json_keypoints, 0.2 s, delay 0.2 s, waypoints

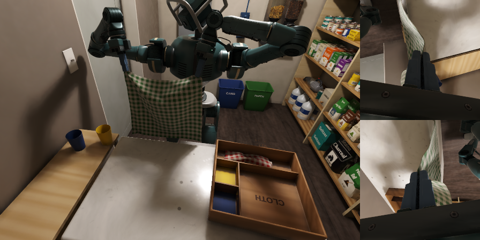R 280 -304 1220, 24 19 -95, -97 -1 -24, 2. L 283 25 1223, 25 -21 -95, 90 -30 30, 2. Base. Camera 1021 48 1535, -79 -10 -61, -15 99 2
{"right": {"points": [251.2, -326.8, 1334.5, 290.4, -303.8, 1222.9, 269.4, -303.9, 1217.6]}, "left": {"points": [253.6, 50.6, 1336.5, 293.1, 21.7, 1226.4, 273.4, 28.2, 1219.8]}, "base": [0.0, 0.0, 0.000]}

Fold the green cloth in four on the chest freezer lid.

{"right": {"points": [345.1, -326.9, 1318.4, 382.8, -304.5, 1206.2, 363.1, -304.6, 1201.4]}, "left": {"points": [347.1, 49.9, 1319.4, 385.2, 21.2, 1208.8, 367.1, 27.1, 1202.8]}, "base": [0.7, 0.0, 0.000]}
